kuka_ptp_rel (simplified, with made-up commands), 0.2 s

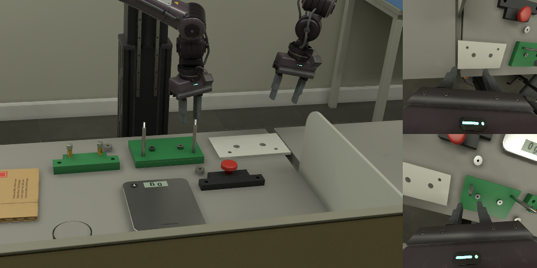R joints 71 6 -110 85 -63 -17 -33, 375 36 117, 0 4 -100, 35 -94 -4, 33. L joints 83 75 -120 109 -49 -3 -60, 358 313 157, 0 -21 -98, 0 -98 21, 60. Torso joints 870. Base. Camera 1964 -408 917, -85 26 -46, 26 96 7

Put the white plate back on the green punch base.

R: PTP_REL {A1 -2.56, A2 -3.52, A3 2.67, A4 -2.60, A5 2.62, A6 -1.04, A7 9.62}
R: GRIP(59.6)
L: PTP_REL {A1 -3.89, A2 -3.49, A3 -1.16, A4 -4.18, A5 4.92, A6 -0.05, A7 -0.87}
